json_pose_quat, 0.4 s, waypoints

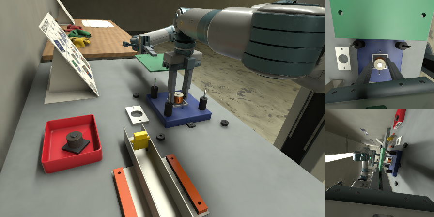R 613 -285 931, -23 97 0, 0 0 -100, 6. L 553 -32 853, 0 0 -100, -92 -40 0, 52. Base. Camera 736 568 1175, -18 -84 -51, -98 17 7
{"right": {"position": [0.613, -0.285, 0.931], "rotation": [0.702, -0.703, -0.083, 0.084], "gripper": 0.006}, "left": {"position": [0.553, -0.032, 0.853], "rotation": [0.000, 0.837, -0.548, 0.001], "gripper": 0.052}, "base": [0.000, 0.000, 0.000]}

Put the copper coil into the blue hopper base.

{"right": {"position": [0.613, -0.285, 0.932], "rotation": [0.707, -0.697, -0.082, 0.085], "gripper": 0.001}, "left": {"position": [0.553, -0.032, 0.871], "rotation": [0.001, 0.837, -0.548, 0.001]}}
